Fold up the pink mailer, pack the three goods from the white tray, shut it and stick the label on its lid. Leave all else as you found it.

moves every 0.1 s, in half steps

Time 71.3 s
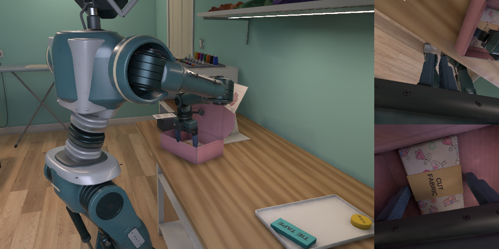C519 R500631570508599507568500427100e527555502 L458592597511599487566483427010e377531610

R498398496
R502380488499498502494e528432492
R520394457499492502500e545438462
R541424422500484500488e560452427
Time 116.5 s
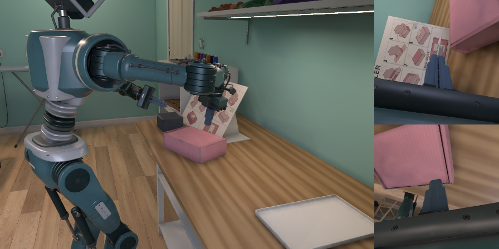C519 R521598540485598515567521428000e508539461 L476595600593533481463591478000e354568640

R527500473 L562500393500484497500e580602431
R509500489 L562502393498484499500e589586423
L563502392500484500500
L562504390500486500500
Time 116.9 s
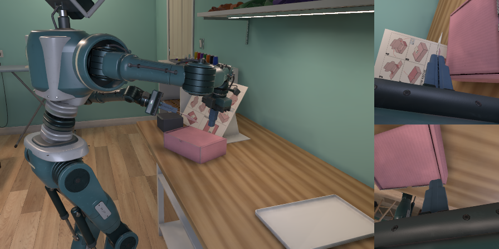C519 R523598537486598515567521428000e507538458 L490595577594532492467591474000e372587624

L561504392500486500500
L557510396500486500500
L545526423500490500500
L533540457
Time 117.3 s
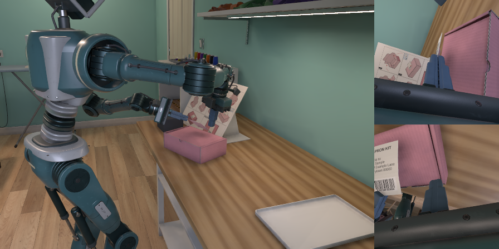C519 R523598537486598515567521428000e507538459 L501599558594533500469590471000e388596602

L516532484
L504512495500500500500
hold
hold
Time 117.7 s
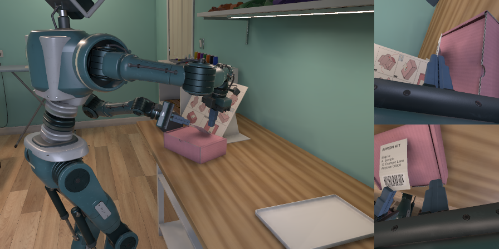C519 R523598537486598515567521428000e507538459 L502602557595533500469590471000e388598599

hold
hold
hold
R501498498
hold
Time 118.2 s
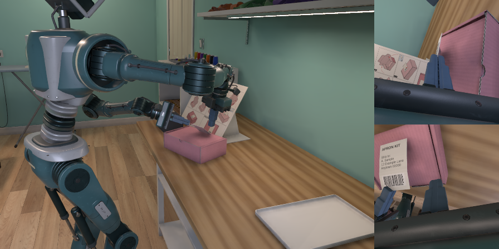C519 R523597537486598515567521428000e507538458 L502602557595533500469591471000e388598599

hold
hold
R496506520e507496516 L498516499
R493514546 L498530499
R491522568 L498536499
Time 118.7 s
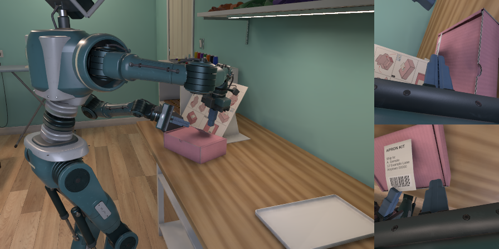C519 R523599542486598515567521428000e509538462 L502605557595533500469591471000e387598598

R489526579 L498534499
R488528586 L498534499
R489530589 L500530500
R486542579 L500518500
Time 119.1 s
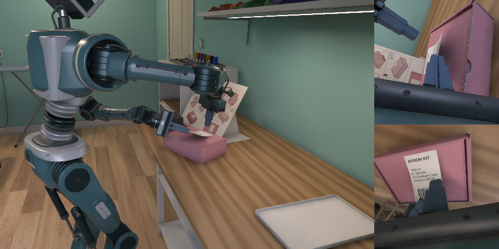C519 R521604560485598515567521428000e512542479 L502612557595533500469591471000e385600596

R485552565
R487552541e498520543 L500500500
R491546521e498514524
R496536507
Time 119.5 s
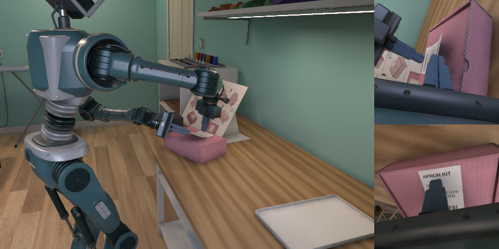C519 R518615570485598515567521428000e512547489 L502613557595533500469591471000e385600595

R500526500
R500512500
hold
hold
hold
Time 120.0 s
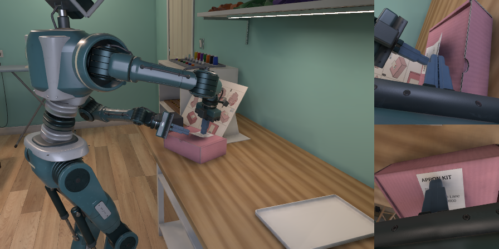C519 R518617570486598515567521428000e512548490 L502613557595532500469591471000e385600596

L500500500500500500514
hold
hold
hold
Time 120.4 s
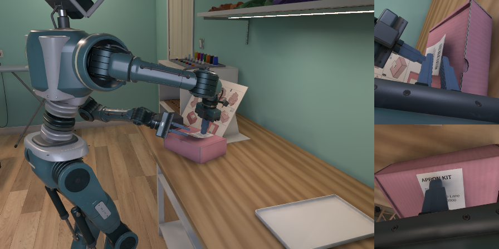C519 R518617570486598515567521428000e512548490 L501613557595532500469591471014e385600595

L499500502
L482492500
L462484502500500500504
L448474516
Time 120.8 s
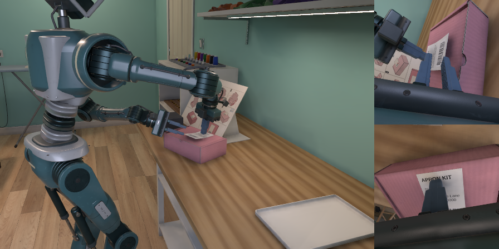C519 R518617570486598515567521428000e512548490 L496610557595532500469591471018e382601597

R500508500 L442468533500500500509
R498498499 L447464552
R494488495 L454464566500498500509e458478567
R486486486 L460464571e460472568
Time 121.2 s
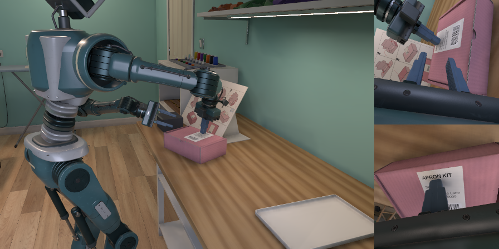C519 R517616569486598515567521428000e512547489 L484603569595532501469591471036e372599608

R482490480 L464466566500500500504
R484510484 L471472554
R491524492 L478480539
R497520497500500500500 L489490522
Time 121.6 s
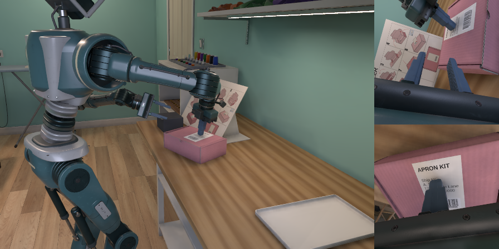C519 R514617567486598515567521428000e512548486 L478597579595532500469591471040e365593619

hold
hold
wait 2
R498508499
R497498497
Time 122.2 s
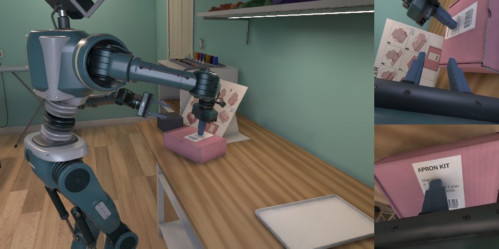C519 R514617567486598516567521428000e512548486 L478597579595532500469591471040e364593620

R494488492
R481486482
R472492474
R477512478
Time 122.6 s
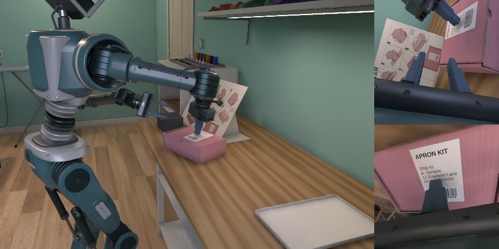C519 R510616563486598515567521428000e512547482 L478597579595532500469591471040e364593620

R489524488
R495520496
R498510499
hold
hold
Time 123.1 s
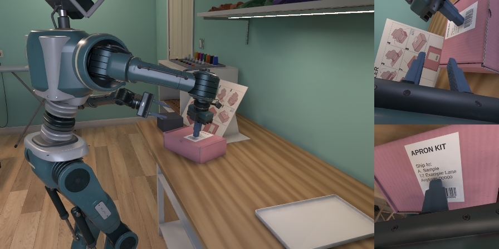C519 R509618562486598516567521428000e512548480 L478597579595532500469591471040e364593620

hold
R498508499
R497498497
R492488494
R480486481e500486482
R472490471
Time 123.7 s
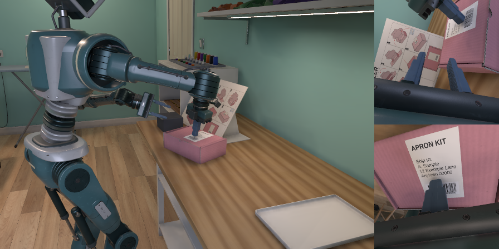C519 R507616560486598515567521428000e512546478 L479597579595532500469591471040e364593620

R478510477
R486526489
R494520498
hold
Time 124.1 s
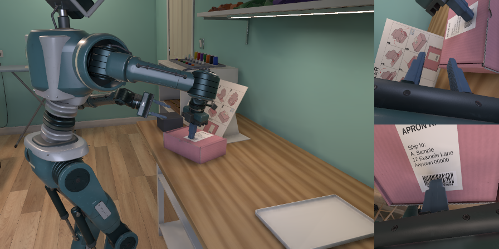C519 R504618557486598516567521428000e511546476 L479597579595532500469591471040e364593620

hold
hold
hold
R497482500
R500454497499500502510
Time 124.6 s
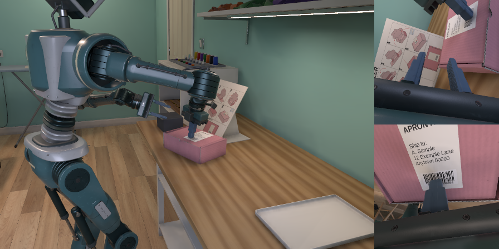C519 R504615557486598515567521428000e511546475 L479597579595533500469591471040e364593620

R513426485500500500508
R524416465500500500520
R534428443
R543444426500500500522
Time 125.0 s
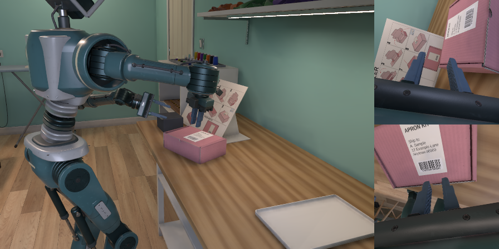C519 R509600547486598515566521428024e510540467 L479597579595532500469591471040e364593620

R548454420
R547456424500500500511
R538464438
R528474453
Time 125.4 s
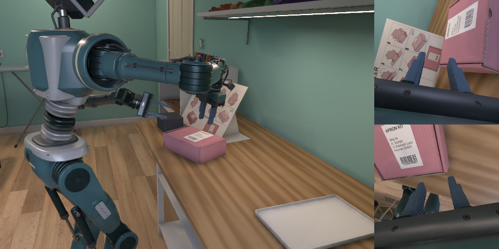C519 R518591533486598516566521428040e505536453 L479597579595532500469591471040e364593620

R516488474499498502500
hold
R500500500500500500500
R500500500
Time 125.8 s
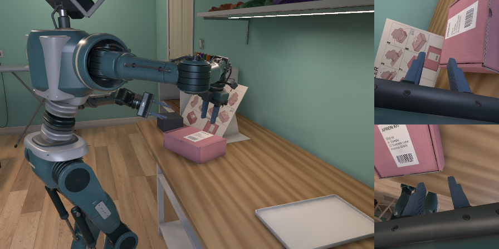C519 R519590530486598515567521429040e503535451 L479597580595532500469591471040e364593620

hold
hold
hold
hold
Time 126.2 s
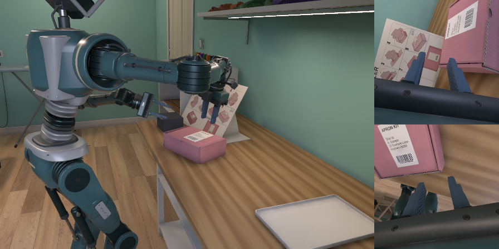C519 R520590530486598515567521429040e503535451 L479597579595532500469591471040e364593620

hold
hold
hold
hold
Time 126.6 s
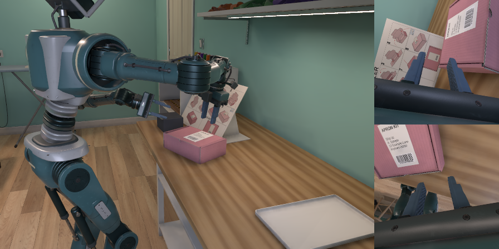C519 R520590530486598515567521429040e503535451 L479597579595532500469591471040e364593620

done
